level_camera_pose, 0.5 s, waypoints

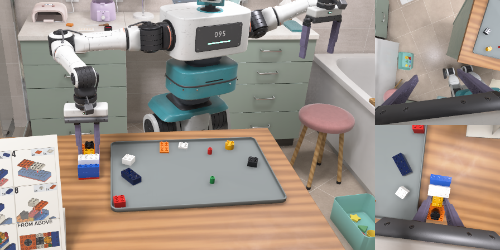R -279 787 1243, 0 100 0, -99 0 -16, 40. L 501 541 1601, 0 100 0, -87 0 -49, 128. Base. Camera 838, 2 48 88, 100 -5 0
R430697561500600500401500484040 L625635650500600500413500451128 B500500500

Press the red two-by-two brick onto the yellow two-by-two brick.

R433689556500600500401500483040
